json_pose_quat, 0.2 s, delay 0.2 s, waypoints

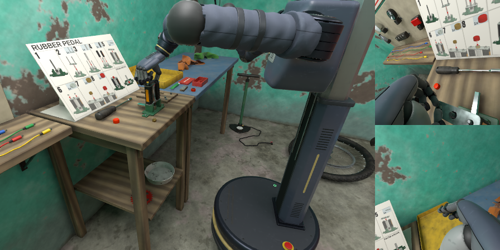R 512 -287 1089, 65 50 -57, 64 -76 7, 96, tips 15 -12 123, 21 106 124, 4 106 125, -13 107 122, -28 104 102. L 575 105 917, 0 0 -100, -83 -57 0, 0, tips 18 -35 105, 19 -56 107, 6 -43 70, -10 -40 63, -21 -39 56. Base. Camera 271 870 1190, 16 -86 -48, -98 -20 3
{"right": {"position": [0.512, -0.287, 1.089], "rotation": [0.129, -0.827, -0.319, -0.445], "gripper": 0.096, "thumb": [0.015, -0.012, 0.123], "index": [0.021, 0.106, 0.124], "middle": [0.004, 0.106, 0.125], "ring": [-0.013, 0.107, 0.122], "little": [-0.028, 0.104, 0.102]}, "left": {"position": [0.575, 0.105, 0.917], "rotation": [0.002, -0.885, 0.466, 0.001], "gripper": 0.000, "thumb": [0.018, -0.035, 0.105], "index": [0.019, -0.056, 0.107], "middle": [0.006, -0.043, 0.070], "ring": [-0.010, -0.040, 0.063], "little": [-0.021, -0.039, 0.056]}, "base": [0.000, 0.000, 0.000]}

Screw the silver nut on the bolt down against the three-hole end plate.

{"right": {"position": [0.511, -0.286, 1.089]}, "left": {"position": [0.577, 0.105, 0.916], "rotation": [0.000, -0.625, 0.781, 0.001], "thumb": [0.018, -0.038, 0.104], "index": [0.020, -0.052, 0.105], "middle": [0.006, -0.043, 0.066], "ring": [-0.010, -0.040, 0.058], "little": [-0.021, -0.040, 0.052]}, "base": [0.001, 0.000, 0.000]}
